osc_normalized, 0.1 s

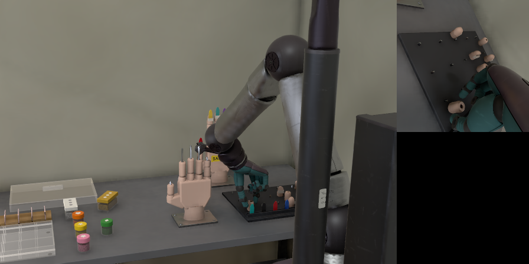R 485 -57 35, -16 -7 -98, 39 -92 1, 16, tips 15 25 124, 16 69 125, 7 43 74, -10 40 66, -22 39 59. Camera -708 657 616, 88 -40 -27, -42 -91 1

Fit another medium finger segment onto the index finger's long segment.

[0.000, 0.000, 0.000, 0.000, 0.000, 0.000, 0.65, 0.000, 0.000, 0.000, 0.000, 0.000, 0.000, 0.000, 0.000, 0.000, 0.000, 0.000, 0.000, 0.000, 0.000, 0.000]
